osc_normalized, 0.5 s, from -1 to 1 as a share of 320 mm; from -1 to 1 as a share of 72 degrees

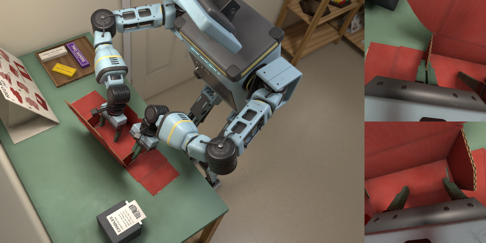R 531 -111 837, 27 2 -96, 7 -100 0, 86. L 523 56 869, 53 5 -84, 9 -100 -1, 2. Base. Camera 934 649 2128, -43 -39 -81, -77 62 11

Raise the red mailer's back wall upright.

[-0.002, 0.003, 0.072, -0.003, 0.002, 0.005, 0.16, -0.011, 0.001, -0.009, 0.000, -0.026, 0.007, 1.00, 0.000, 0.000, 0.000]
